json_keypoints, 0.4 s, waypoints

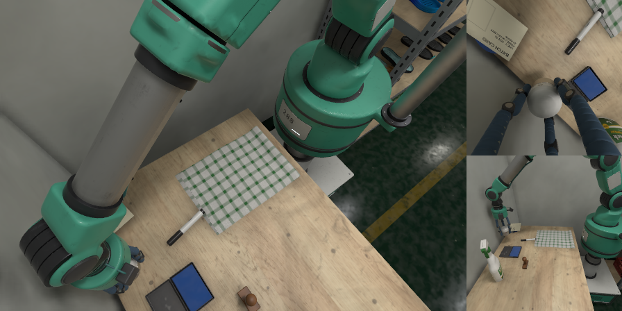R 824 123 111, 0 0 -100, -100 0 0, 60. Camera 690 305 822, -31 -35 -88, -81 59 5
{"arm": {"points": [823.4, 123.2, 230.6, 863.8, 122.9, 110.7, 783.6, 122.9, 110.5]}}

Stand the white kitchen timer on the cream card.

{"arm": {"points": [828.2, -22.6, 226.6, 862.5, -22.9, 106.7, 794.2, -22.9, 106.6]}}
